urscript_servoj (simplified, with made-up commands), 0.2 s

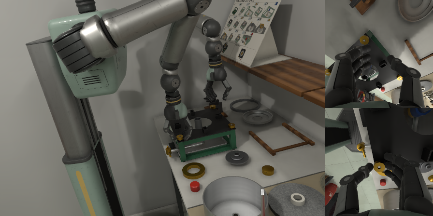R joints 108 -6 -132 126 -44 -8 -156, 298 -15 925, 0 -1 -100, 99 13 0, 25, tips 0 -22 145, 23 20 147, 0 21 147, -23 20 147. L joints 98 39 -113 106 -71 1 -56, 502 203 982, 1 0 -100, 85 -53 0, 37, tips 0 28 145, 23 -26 147, 0 -26 146, -23 -26 146. Torso joints 842. Base. Camera 339 -950 1448, -9 92 -38, 99 2 -17
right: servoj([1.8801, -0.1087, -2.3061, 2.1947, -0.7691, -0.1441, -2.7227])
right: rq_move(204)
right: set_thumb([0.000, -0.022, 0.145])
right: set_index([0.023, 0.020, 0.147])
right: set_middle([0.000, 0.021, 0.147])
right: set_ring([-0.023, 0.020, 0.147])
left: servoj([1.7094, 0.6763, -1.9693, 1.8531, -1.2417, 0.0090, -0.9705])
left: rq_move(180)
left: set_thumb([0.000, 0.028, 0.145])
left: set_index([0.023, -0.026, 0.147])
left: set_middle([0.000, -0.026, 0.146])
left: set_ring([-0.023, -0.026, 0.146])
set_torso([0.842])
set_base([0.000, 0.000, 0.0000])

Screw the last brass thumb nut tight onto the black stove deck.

right: servoj([1.8697, -0.1029, -2.2983, 2.1940, -0.7830, -0.1467, -2.6372])
right: rq_move(234)
right: set_thumb([0.000, -0.017, 0.145])
right: set_index([0.023, 0.015, 0.147])
right: set_middle([0.000, 0.022, 0.146])
right: set_ring([-0.023, 0.016, 0.147])
left: set_thumb([0.000, 0.029, 0.145])
set_base([0.000, 0.000, 0.0002])
